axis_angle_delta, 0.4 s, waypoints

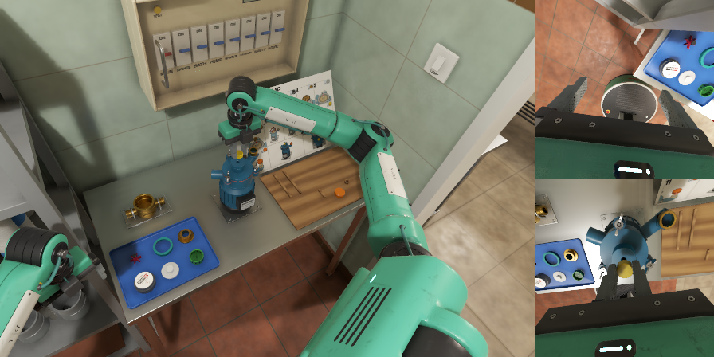R 609 -380 254, 0 0 -100, -31 -95 0, 23. L 609 156 206, 0 0 -100, 0 -100 0, 110. Base. Camera 155 158 996, 34 -54 -77, -78 -62 9

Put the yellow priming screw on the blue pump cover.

right position: 0.2 0.3 -0.8; rotation: 0.20 -0.23 0.95 0.3; gripper: 0.0
left position: -0.1 -0.1 -0.1; rotation: 0.99 -0.05 -0.16 0.1
base: 0.0 0.0 0.0
